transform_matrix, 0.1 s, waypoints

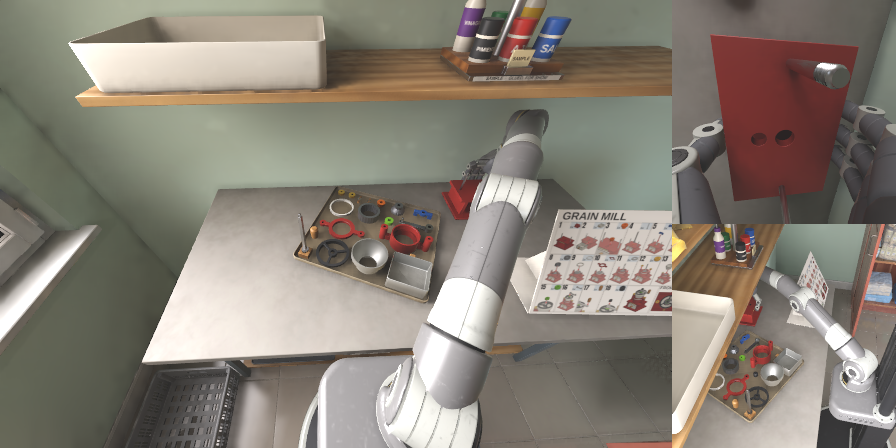R 720 -425 910, 16 0 -99, 99 0 16, 117, tips 0 -71 176, 30 69 178, 0 69 178, -30 69 178. Base. Camera 20 153 1504, 68 -3 -73, -4 -100 0
matrix: -0.002 0.987 0.159 0.720 1.000 0.003 -0.004 -0.425 -0.004 0.159 -0.987 0.910; gripper: 0.117; thumb: 0.000 -0.071 0.176; index: 0.030 0.069 0.178; middle: 0.000 0.069 0.178; ring: -0.030 0.069 0.178
base: 0.000 0.000 0.000

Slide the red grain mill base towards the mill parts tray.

matrix: -0.003 0.987 0.159 0.720 1.000 0.003 -0.004 -0.426 -0.004 0.159 -0.987 0.911; gripper: 0.114; thumb: 0.000 -0.072 0.176; index: 0.030 0.067 0.179; middle: 0.000 0.067 0.179; ring: -0.030 0.067 0.179
base: 0.000 0.000 -0.001
